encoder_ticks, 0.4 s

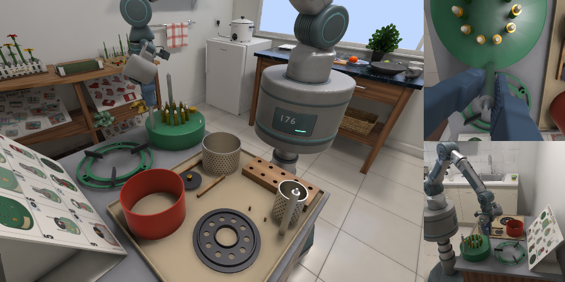R joints 46 40 96 0 44 -11, 431 -422 174, 0 0 -100, 59 81 0, 15. Torso joints 272. Base. Camera 917 19 454, -75 -35 -56, -43 90 2
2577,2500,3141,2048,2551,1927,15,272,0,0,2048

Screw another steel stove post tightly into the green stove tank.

2582,2508,3126,2052,2559,2528,9,272,0,0,2048
